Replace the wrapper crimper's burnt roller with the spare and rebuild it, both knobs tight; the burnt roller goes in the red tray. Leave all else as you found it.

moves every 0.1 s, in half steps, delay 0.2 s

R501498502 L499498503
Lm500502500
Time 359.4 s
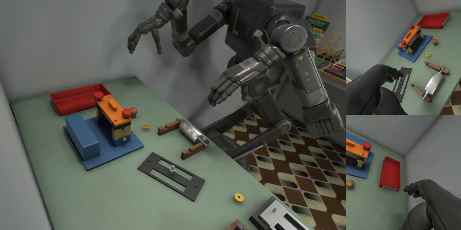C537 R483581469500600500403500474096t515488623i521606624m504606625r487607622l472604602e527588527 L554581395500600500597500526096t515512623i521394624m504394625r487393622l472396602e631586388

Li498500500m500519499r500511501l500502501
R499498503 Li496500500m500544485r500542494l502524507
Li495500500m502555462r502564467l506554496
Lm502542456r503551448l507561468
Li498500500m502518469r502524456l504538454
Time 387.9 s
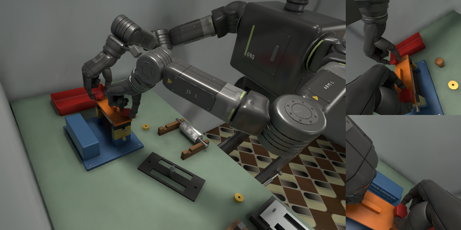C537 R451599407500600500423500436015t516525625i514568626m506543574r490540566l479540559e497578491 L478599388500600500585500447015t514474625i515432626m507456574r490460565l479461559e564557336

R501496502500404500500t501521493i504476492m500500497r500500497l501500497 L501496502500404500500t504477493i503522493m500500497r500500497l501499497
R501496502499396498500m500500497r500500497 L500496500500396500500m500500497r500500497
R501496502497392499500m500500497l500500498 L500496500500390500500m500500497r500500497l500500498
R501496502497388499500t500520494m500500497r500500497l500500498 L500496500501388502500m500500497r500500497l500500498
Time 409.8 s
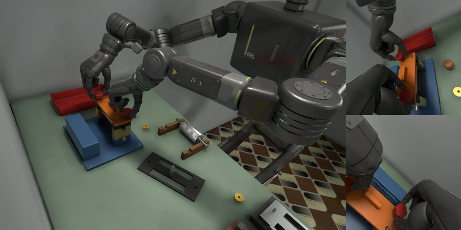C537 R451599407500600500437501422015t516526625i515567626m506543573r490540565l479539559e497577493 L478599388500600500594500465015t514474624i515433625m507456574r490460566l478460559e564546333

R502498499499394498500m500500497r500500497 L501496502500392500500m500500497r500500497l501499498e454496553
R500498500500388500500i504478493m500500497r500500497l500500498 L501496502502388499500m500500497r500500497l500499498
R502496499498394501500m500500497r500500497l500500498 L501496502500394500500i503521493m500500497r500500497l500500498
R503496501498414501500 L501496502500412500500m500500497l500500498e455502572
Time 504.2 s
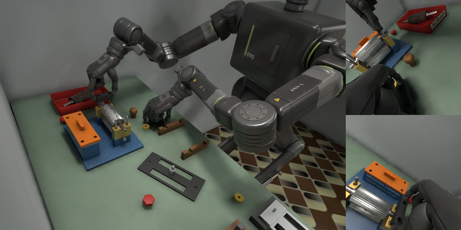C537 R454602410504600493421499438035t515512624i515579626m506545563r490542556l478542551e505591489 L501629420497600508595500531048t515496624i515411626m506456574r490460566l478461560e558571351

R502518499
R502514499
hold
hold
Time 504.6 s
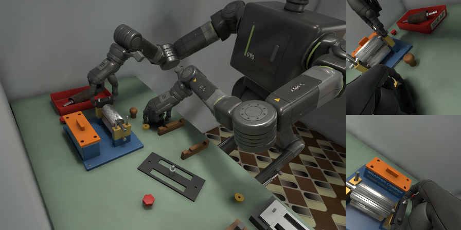C537 R454607410504600493421499438035t516512624i515579626m506545563r490542556l478542551e506593490 L501629420497600508595500531048t515496624i515411626m506456574r490460566l478461560e558571351

hold
Rt500509499i500491499 Lt500493500i500505500
R503496501t500499500i500499500 Lt500488500i500510500
R503494501i500501500 Lt500488500i500511500
R502492499t500499500i500501500 Lt500489500i500511500
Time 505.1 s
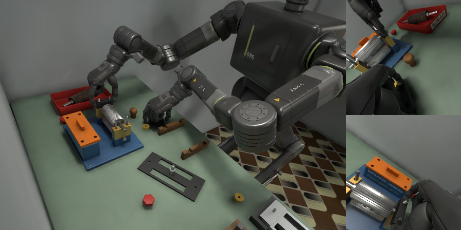C537 R454608410504600493421499438035t516512624i515579626m506545563r490542556l478542551e507593490 L501629420497600508595500531046t515495624i515412626m506456574r490460566l478461560e558571351

R502484499t500498500i500502500 Lt500499500i500503500
R502476499t500497500i500502500 Lt501492499i501509499m500500498r500500498l500500498
R496458498t500492500i500509500m500499504r500500503l500498503 Lt501485498i501515498m500500497r500500497l501500497
R488442496t500495500i500508500m500499506r500499504 L502496499t501483498i501516498m500500497
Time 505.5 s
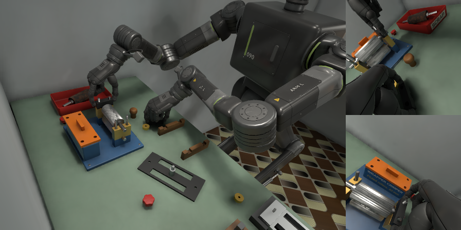C537 R454606410504600493421499439039t516509624i515582626m506545563r490542556l478542551e506593490 L501629420497600508595500531035t515488624i515418626m506456574r490460566l478461560e558571351

R464436493504500502500t499497500m500500506r500497504l501498506 L502490499t501481497i502518497m500500497r500500497l501499497
R440444490508500504500i500501500m500500506r500499505l500500504 L502478499m500500497r500500497e494484499
R424460489508500504500m500500506l500500502 L501460497m500500497l500500498e492474496
R424480489506500505500r500500504l500500502 L499440496500498500500t501482498m500500497r500500497l500500498e491468494
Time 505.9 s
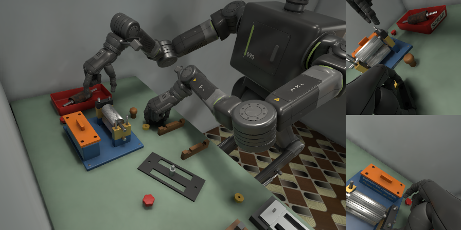C537 R451597410504600494421499439048t516503624i515590626m506544568r490541560l478540554e502587486 L501628420497600508595500531034t515487624i515420625m506456570r490460563l479461556e558571351

R434494489506500505500r500500502 L495420489500496500500e490460490
R454498493r500500502 L488408482500494500500m500500497r500499497l500499498e491452487
R478500496502500503500l501500501 L477406467500490500500e494448485
R493498497r500500501 L467412455500488500500m500500497l500499498e498450482
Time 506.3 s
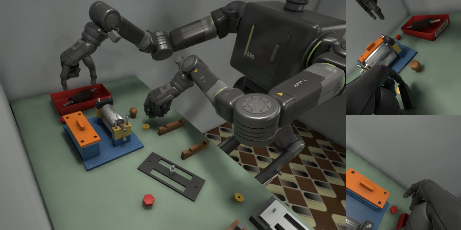C537 R435592407501600499421501438048t515503624i515590626m506544574r490540564l478540558e497577479 L500618419497600508595500532034t515487624i516420625m506456567r490460559l479460554e556565350

Rl500500501 L458428442500484500500m500499498r499499499
Rl500499501 L451442432500480500500
L445458424500478500500
L440472420500478500500t501481497r500499499l500499499
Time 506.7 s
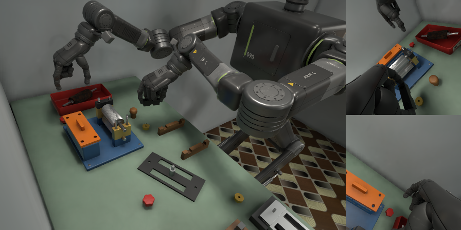C537 R432592407500600500421500438048t515503624i515590626m506544574r490540566l479540559e496575477 L494600411497600508592500540034t515487624i516420625m506456563r490459557l478459552e555555346

L442488423500478500500e501486494
L447496427498478501500e499490498
L456502440498482501500e498496501
L469504456498486501500e499502503
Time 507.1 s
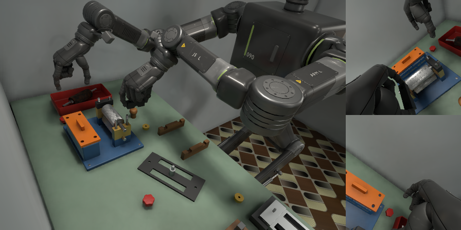C537 R432592407500600500421500438048t515503624i515590626m506544574r490540566l479539559e496575477 L481595395496600507584499554035t515487624i516420625m506455563r490458556l478458551e556551344

L484502477e499502503
L497500492
L503498501501500502500
hold
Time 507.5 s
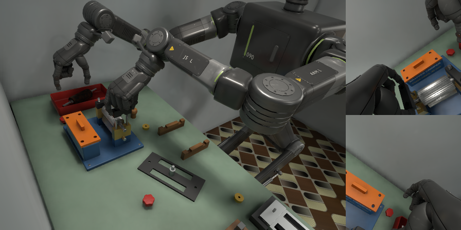C537 R432592407500600500421500438048t515503624i515590626m506544574r490540566l479539559e496575477 L474595385495600506579500562035t515487624i516420625m506455563r490458556l478458551e556551345

hold
L503504501
L504510499501498502500
L504514499
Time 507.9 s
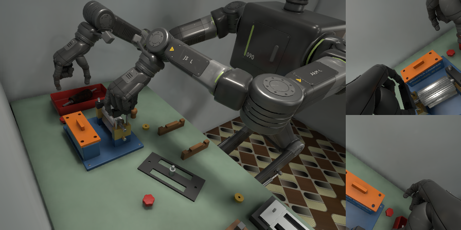C537 R432592407500600500421500438048t515503624i515590626m506544574r490540566l479539559e496575477 L474595385495600507579500562035t515487624i516420625m506455563r490458556l478458551e556551344

L502512499
L502510499
L503508501
hold
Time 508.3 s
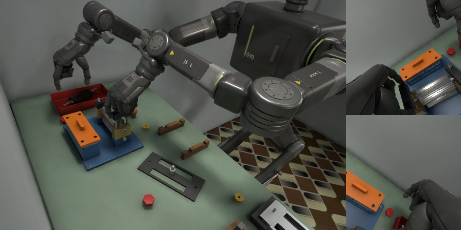C537 R432592407500600500421500438048t515503624i515590626m506544574r490540566l479539559e496575477 L474598385494600507578500563035t515487624i516420625m506455563r490458556l478458551e556553344

hold
hold
L502502499
L503506498
L503516498
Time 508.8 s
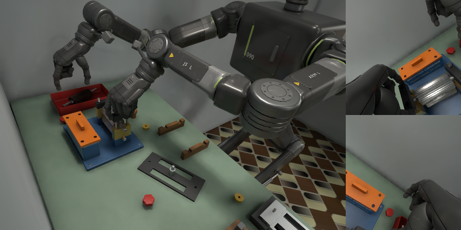C537 R432592407500600500421500438048t515503624i515590626m506544574r490540566l479539559e496575477 L474600385494600507578500563035t515487624i516420625m506455563r490458556l478458551e556554344

L503522498
L503524498t502481498r500499500
L503522498
L502518499
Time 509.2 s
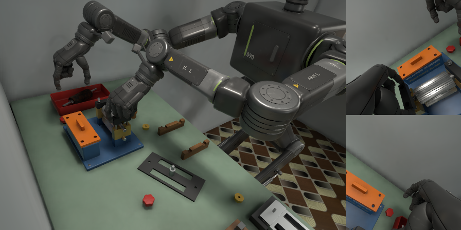C537 R432592407500600500421500438048t515503624i515590626m506544574r490540566l479539559e496575477 L474603385494600507578500563035t515487624i516420625m506455563r490458556l478458551e557555344

L501514502
hold
L503502501
hold
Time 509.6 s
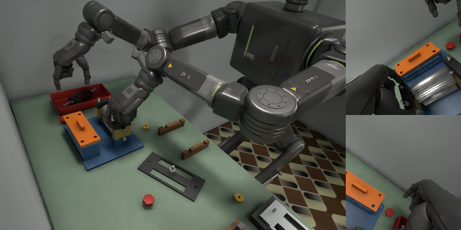C537 R432592407500600500421500438048t515503624i515590626m506544574r490540566l479539559e496575477 L474607385494600507578500563035t516487625i516420625m506455563r490457556l478458551e557558345

hold
L502498499t501490499i500509499
R503498498 L502496499t500501500i500501500
R510496486 Li500499500
R516494470 L503492501500500500500t500502500i501499500e497490499
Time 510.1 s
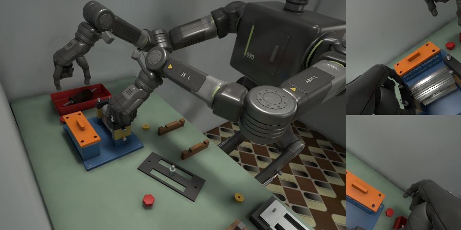C537 R432592407500600500421500438048t515503624i515590626m506544574r490540566l479539559e496575477 L474608385494600507578500563035t516487625i515419625m506455563r490457556l478458551e557558345

R525494449 L503486501t500501500i500498500
R532498434500498500500 L504478495t500502500i500498500
R538504425 L515474475t500507500i500492500m500501504r500502503l500502503
R539514422 L529474451499498498500i500494500m500502507r500503504l500501503
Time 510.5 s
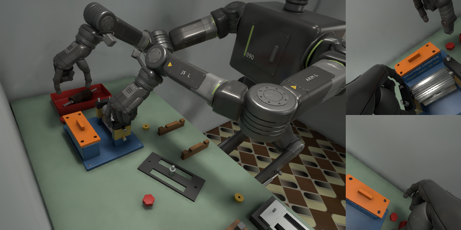C537 R435592400500600500421500438048t515503624i515590626m506544574r490540566l479539559e497575473 L474606385495600507578500563039t516490625i516417625m506455563r490457556l478458551e557557345

R534528430 L541482428498496497500i499496500m500502508r500502506l501502506
R531540442 L546490412496496498500m500500506l501501503e551490440
R519544465 L550500407496498498500t499500500m500499504e559490438
R510538483 L550504407496498498500r500500502l500500502
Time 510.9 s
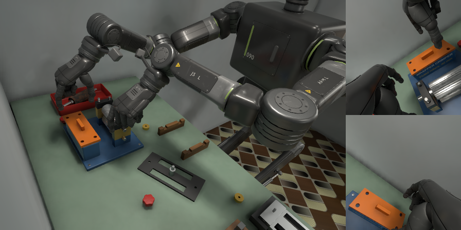C537 R442596385500600500422500438048t515503624i515590626m506544574r490540566l479539559e500575463 L480602374496600506577500564047t516496625i515411625m506457571r490460561l478460555e562555338

R504520495 L551512409497496495500m500500502r500500502
R503506501 L550518407497496495500r500500502
L550528410498496497500r500500502l500500502
R502498503500498500500 L548536414496496498500r500500502e561504465
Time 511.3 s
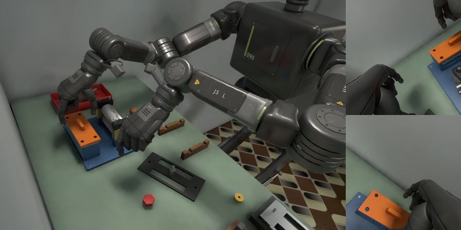C537 R444603381500600500422500438048t515503624i515590626m506544574r490540566l479539559e502577460 L490604355498600503575500566048t515496625i515411625m506456574r490460564l478460558e574554326

R501498502 L541548426496498498500
L533556438496498498500l501501501
L523558462
L512546482
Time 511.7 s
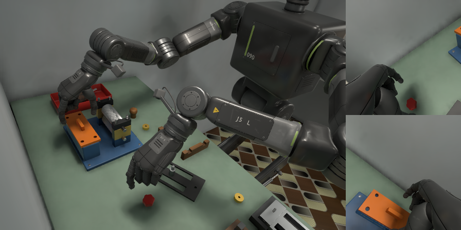C537 R444603381500600500422500437048t515503624i515590626m506544574r490540566l479539559e502577461 L499613338499600501574500567047t515496625i515411625m506457574r490460566l478460559e587555318

L504526495
hold
hold
hold
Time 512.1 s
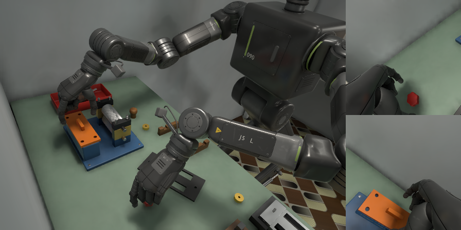C537 R444603381500600500422500437048t515503624i515590626m506544574r490540566l479539559e502577460 L501621334500600500574500567047t515496625i515411625m506457574r490460566l479461560e591560317

hold
L501496504
R501498504 L499496506
hold
R501498504
hold
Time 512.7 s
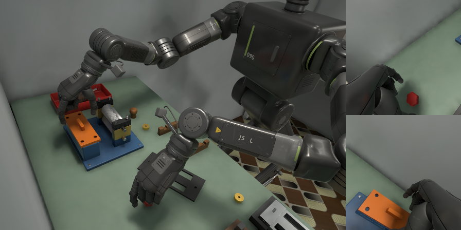C537 R444603381500600500422500437048t515503624i515590626m506544574r490540566l479539559e502577461 L501621334500600500574500567047t515496625i515411625m506457574r490460566l479461560e591560317

hold
R502506503 L501502502t500499500i500503500
R502516503 L501510502500502500500t500496500i500505500
R502526503498502501500 L501518502i500505500
R501530502 L501522502499504498500t500496500i500504500
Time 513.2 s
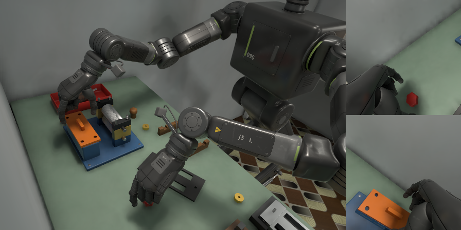C537 R444603381500600500422500437048t515503624i515590626m506544574r490540566l479539559e502578461 L501621334500600500574500567047t515496625i515411625m506457574r490460566l479461560e591560318

R501532502 L502526503t500497500i500502500
R501532502 L502526503t500499500i500503500
R502524503 L501516502t501493500i501509500m500500498r500500498l500499498
R501516502 Lt500501500i500501500m499500500r500500499l500499500
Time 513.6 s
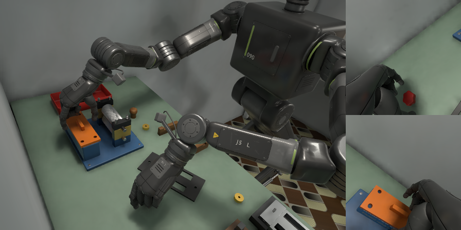C537 R444610381500600500422500438048t515503624i515590626m506544574r490540566l479539559e504581462 L501626334500600500575500566040t515492625i515417625m506457574r490460566l479461560e591562318

Lt500499500i500497500m500500501r500500501l500500501
R501502502 Lt500502500m500500501r500500501l500501501
hold
hold
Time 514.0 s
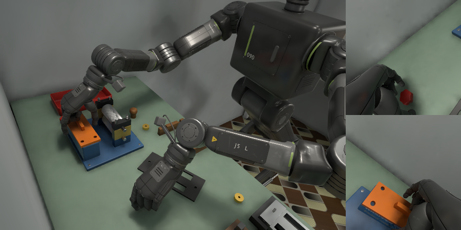C537 R444614381500600500422500438048t515503624i515590626m506544574r490540566l479539559e505582462 L501628334500600500575500566037t515490625i515419625m506457574r490460566l479460559e591563319

hold
Rt500505500i500496500
R502498503t500511500i500490500
Rt500512500i500489500
Rt500511500i500489500
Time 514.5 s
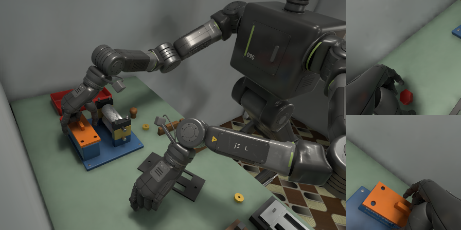C537 R444614381500600500422500438045t515506624i515587626m506544574r490540566l479539559e505582462 L501628334500600500575500566038t515490625i515417625m506457574r490460566l479461560e591563319

Rt500498500i500500499
Rt501506499i501492499m500500499r500500499l500500499
Rt501515498i501484498m500500497r500500497l501500497
Rt502522497i502479497
R501492502t501521497m500500497r500500497l501501497
R501484502t501523496i502477496m500500497r500500497l501501497
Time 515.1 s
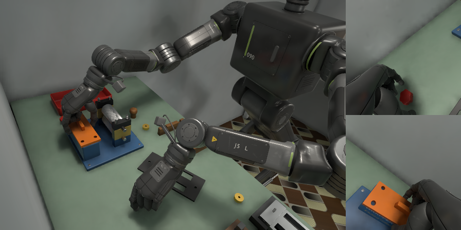C537 R444614382500600500422500438035t515512624i515581625m506544573r490540565l479539558e505583462 L501628334500600500575500566038t515490625i515417625m506457574r490460566l479461560e591563319

R505468504m500500497
R508448509m500500497r500500497l500500498
R524434520m500500497r500500497l500500498
R546430539
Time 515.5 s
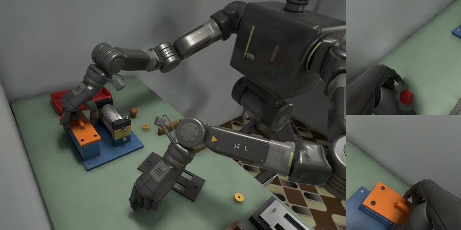C537 R444612382500600500422500438034t515513624i515580625m506544569r490540561l479540555e504582462 L501628334500600500575500566038t515490625i515417625m506457574r490460566l479461560e591563319

R567446556m500500497r500501498l500501498e496520551
R577468563e502530559
R571488558501502497500
R558498545m500501498r499501499l500501499
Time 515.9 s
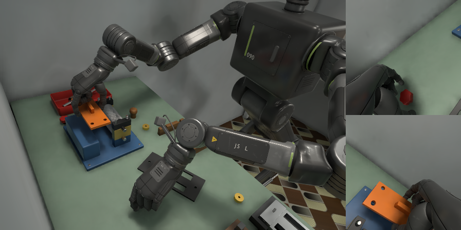C537 R452599388499600499422499438034t515513624i515580625m506544566r490540558l479540552e503584469 L501628334500600500575500566038t515490625i515417625m506457574r490460566l479461560e591563319

R538500530
R517500515 L501498502
Rr500501499
hold
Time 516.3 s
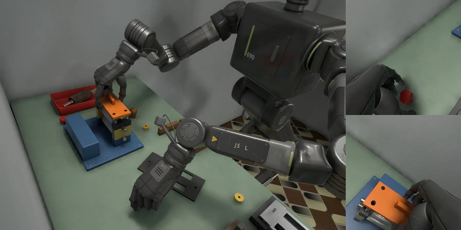C537 R464598398500600499421499439034t515513624i515580625m506545563r490542557l478541551e505590478 L501628334500600500575500566038t515490625i515417625m506457574r490460566l479461560e591563319

hold
R501502502
R499508503501500497500
R499512503
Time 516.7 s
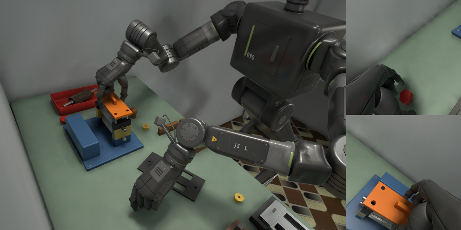C537 R465599398500600500421500438034t515513624i515580625m506545563r490542556l478542551e505590478 L501628334500600500575500566038t515490625i515417625m506457574r490460566l479461560e591563319

R501512502500500500500
R501514502
R502516503
R502516503
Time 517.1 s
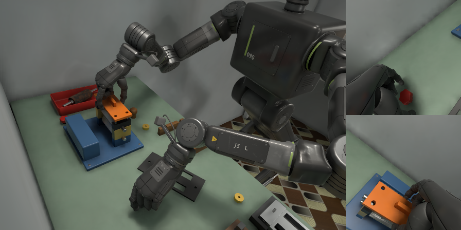C537 R464601398501600500421501438034t515513624i515580625m506545563r490542556l478542551e506591478 L501628334500600500575500566038t515490625i515417625m506457574r490460566l479461560e591563319

R501512502
R501506502
hold
R501498502
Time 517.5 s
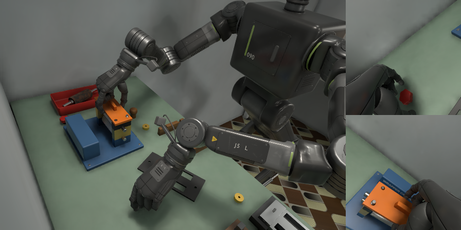C537 R464605398501600500421501438034t515513624i515580625m506545563r490542556l478542551e507592479 L501628334500600500575500566038t515490625i515417625m506457574r490460566l479461560e591563319

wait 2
Rt500511499i501488499
R501496502t500501500i500499500
R501494502t500499500i500501500
R501492502t500499500i500502500
R501486502t500498500i500502500
R501480502t500498500i500502500
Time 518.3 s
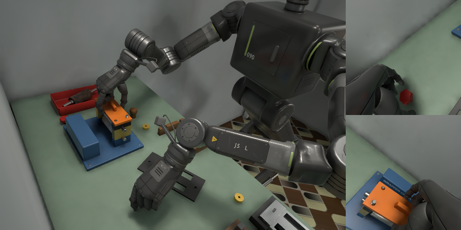C537 R464605398501600500421501438037t515512624i515582625m506545563r490542556l478542551e507592479 L501628334500600500575500566038t515490625i515417625m506457574r490460566l479461560e591563319

R501466502t500492500i500507500m500499504r500500503l500499503
R495454503t500493500m500499506r500499504
R467456508500496500500t500495500m500500506r500497504l500498506
R431466513500490500500m500500506r500499505
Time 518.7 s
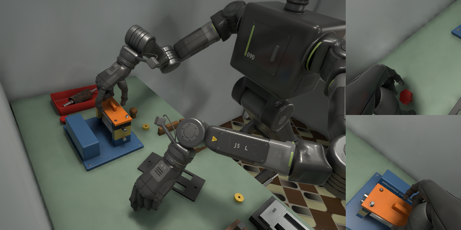C537 R464601398501600500421501438042t515508624i515585625m506545563r490542557l478541551e506591478 L501628334500600500575500566038t515490625i515417625m506457574r490460566l479461560e591563319

R404484520500486500500m500500505l500500503
R394498522500486500500m500499504r500500504l501500502
R392516523498486501500m500500503r500500502l501500502
R394528522499486503500r500500502
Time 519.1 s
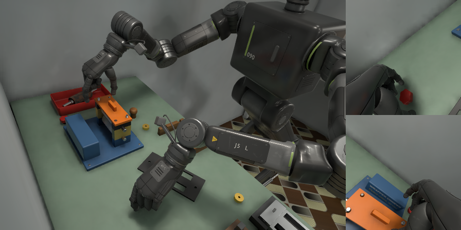C537 R452595400501600500425501434049t515503624i515590625m506544572r490541563l478539557e501584478 L501628334500600500575500566038t515490625i515417625m506457574r490460566l479461560e591563319

R403546521499486503500
R412562517499488503500r500500501l500500501
R433578512499490503500
R454584510499494503500
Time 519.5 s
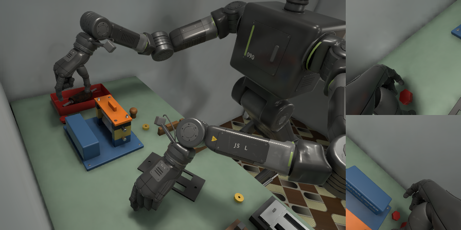C537 R431600404501600501432501427049t515503624i515590625m506544574r490541565l479539559e497576476 L501628334500600500575500566038t515490625i515417625m506457574r490460566l479461560e591563319

R476576507
R491558504
R500532500
hold
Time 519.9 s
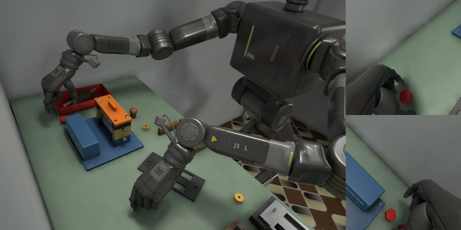C537 R420617406501600501436501424049t515503624i515590625m506544574r490540566l479539560e497573470 L501628334500600500575500566038t515490625i515417625m506457574r490460566l479461560e591563319

hold
hold
R502504503500498500500t500505500i500495500
R502510503
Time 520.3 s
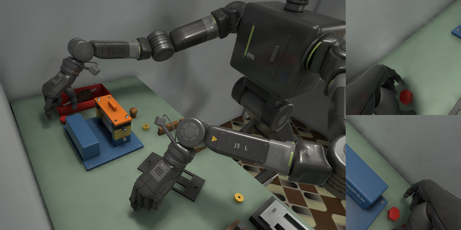C537 R419621406500600500436501424049t515503624i515590625m506544574r490540566l479539560e498574469 L501628334500600500575500566038t515490625i515417625m506457574r490460566l479461560e591563319

R503518501498498501500i500495500
R503522501t501500500i500499500
R504528502t500504500i500494500m500500499l500500499
R503526501t500501500i500499500m500499500l501500500
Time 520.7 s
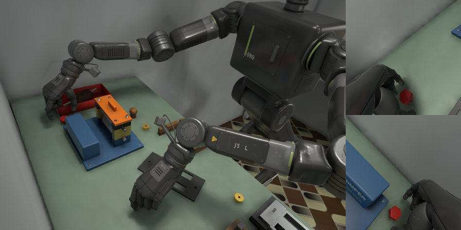C537 R419623406500600500436500423042t515508624i515585625m506544574r490540566l479539560e498574469 L501628334500600500575500566038t515490625i515417625m506457574r490460566l479461560e591563319

R503518501t500503500i500496500
Rt500501500i500502500
hold
Ri500502500m500501500
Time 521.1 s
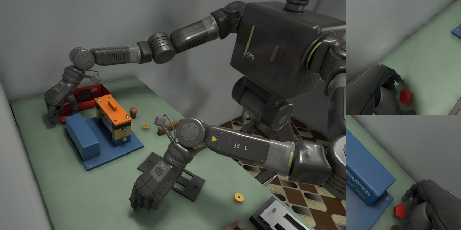C537 R419629406500600500437500423038t515510624i515582625m506543574r490540566l479539559e499575468 L501628334500600500575500566038t515490625i515417625m506457574r490460566l479461560e591563319

hold
Rt500505500i500494500 Lt500494500i500506500
R504496502t500510500i500488500 L501498502501498502500t500489500i500511500
R504494502t500511500i500488500 L501498502501496502500t500488500i500512500
Rt500510500i500488500 Lt500489500i500512500
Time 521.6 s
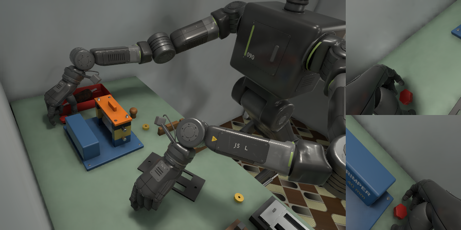C537 R419629406500600500437500423034t515513625i515580625m506544574r490540566l479539560e499575468 L501628334500600500575500566034t515487625i515420625m506457574r490460566l479461560e591563319

Rt500510500i501488500 Lt500490500i500512500
Rt500510500i501488500 Lt500490500i501512500
Rt500502500i500498500 Lt500499499i500502499
Rt501506498i501493497m500500499r500500499l500500499 L503498501t500493497i501508497m500500499r500500499l500499499
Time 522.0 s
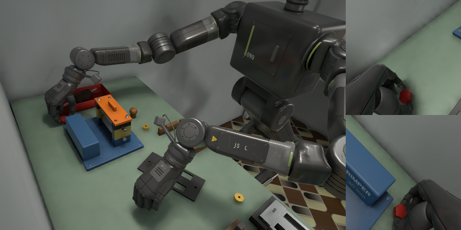C537 R420628406500600500437500423016t515524625i515567626m506544574r490540566l479539560e499576468 L501628334500600501574500567016t515475625i515433626m506457574r490460566l479461560e591563319

Rt501512496i502487495m500500497r500500497l500500497 Lt501486496i502514495m500500497r500500497l501500497
R501498502t501517495i502483494 Lt502482495i503517495
Rm500500497r500500497 Lm500500497r500500497l501499497
Rt501518495i502483495m500500497r500500497l501500498 Lt502482495i502517495m500500497r500500497l501500497
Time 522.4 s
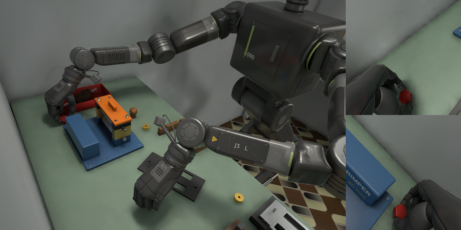C537 R420628406500600500437500423015t515524624i515565625m506544573r490540564l479539558e499576468 L501628334500600501574500567015t515475624i515434625m506457572r490460564l479461558e591563319

R503492501m500500497l501500498 L501492502m500500497r500500497
R503486501m500500497r500500497l500500498 L501486502m500500497r500500497l500500498
R502470503500498500500m500500497r500500497l500500498 L501470502e498482497
R504448502 L499450503m500500497r500499497l500500498e498472494
